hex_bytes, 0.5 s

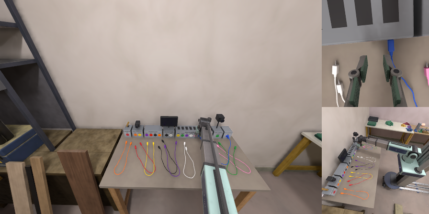R 350 764 777, 3 95 32, 100 0 -7, 30. Base. Camera 1692, 0 50 86, 100 0 0

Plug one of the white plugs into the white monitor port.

5FA3827AE76D803990B03800800800
